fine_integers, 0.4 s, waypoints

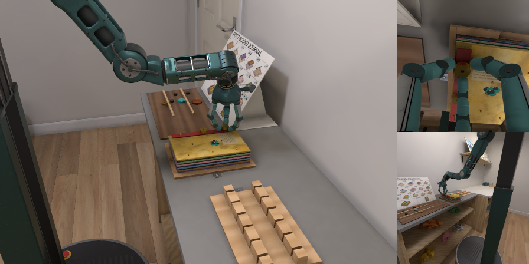R 550 23 77, 0 -1 -100, -40 -92 1, 28, tips 0 -22 153, 19 11 152, -19 11 152. Base. Camera 212 -948 630, 21 84 -49, 97 -25 0
54959,2339,7662,30679,-6372,1,2774,0,-2233,15251,1907,1101,15224,-1919,1108,15222,0,0,0

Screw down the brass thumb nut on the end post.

55027,2447,7755,30877,5973,26,632,0,-1438,14976,932,600,14826,-941,505,14842,-3,1,0
